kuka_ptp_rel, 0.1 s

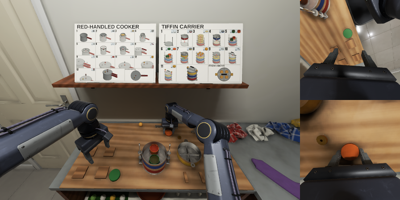R joints -4 60 10 51 -29 75 19, 639 -140 25, 0 0 -100, 0 100 0, 57. L joints -41 -1 -26 105 -20 81 79, 350 222 212, 0 0 -100, -87 50 0, 74. Torso joints 435. Base. Head 0 31. Camera 63 1 653, 86 0 -51, 0 -100 0

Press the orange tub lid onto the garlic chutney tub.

R: PTP_REL {A1 -0.03, A2 -0.09, A3 0.01, A4 0.19, A5 0.02, A6 -0.13, A7 0.09}
R: GRIP(47.7)
